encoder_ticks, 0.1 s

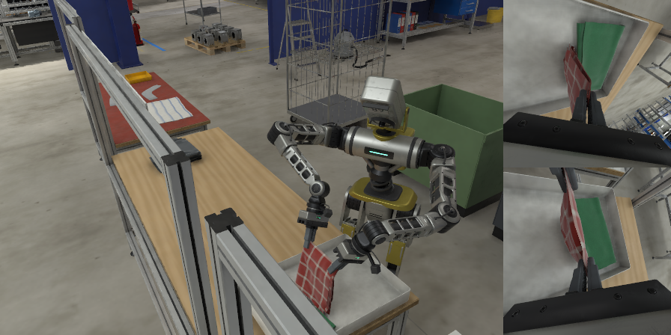R joints 113 28 -124 104 -113 52 22, 548 -101 991, 58 7 -81, 75 -43 50, 4. L joints 74 17 -62 60 -98 70 -89, 620 24 992, 24 -53 -81, 75 -43 50, 5. Torso joints 428. Base. Camera 1544 361 1977, -71 -49 -51, -54 84 -6
3338,2365,640,3226,765,2638,2295,4,2894,2239,1337,2733,934,2845,1033,5,428,0,0,2048

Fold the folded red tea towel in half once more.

3336,2363,641,3243,751,2647,2318,3,2884,2259,1336,2769,932,2845,1047,4,428,0,0,2048
